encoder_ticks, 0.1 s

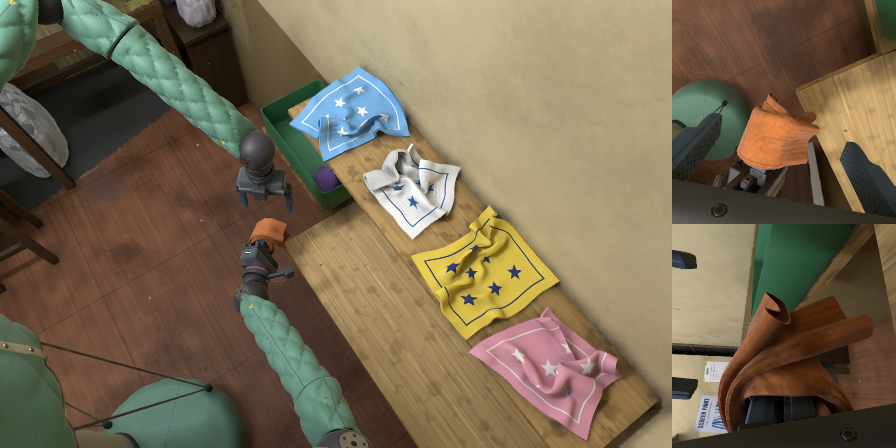R joints 57 18 -114 93 -53 -41 -174, 654 217 884, 61 76 -20, 18 -38 -91, 4. L joints 91 46 -125 106 -92 54 109, 686 241 971, -8 -10 -99, 78 -63 0, 105. Torso joints 930. Base. Camera 525 -362 2079, 23 37 -90, 83 -55 -2
2700,2253,752,3111,1449,1577,72,4,3084,2569,620,3249,1005,2659,3289,105,930,0,0,2048

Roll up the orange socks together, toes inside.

2753,2222,679,3117,1473,1525,66,2,3085,2578,617,3257,1000,2657,3289,105,929,0,0,2048
